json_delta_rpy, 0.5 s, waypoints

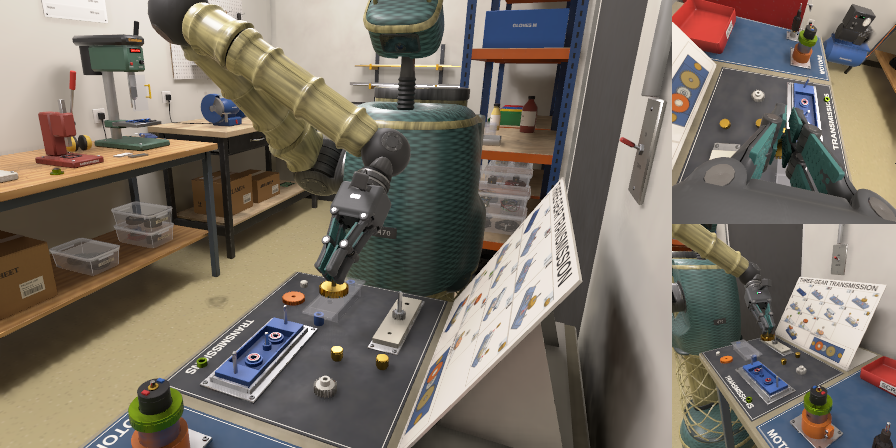R 593 23 130, 72 -14 -68, -20 -98 -1, 7. Camera 1209 270 429, -88 -35 -32, -37 93 1

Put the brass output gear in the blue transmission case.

{"arm": {"position": {"x": 97.2, "y": -65.4, "z": -20.8}, "rotation": {"roll": 0.0, "pitch": -0.1, "yaw": 0.0}, "grip": 0.00}}
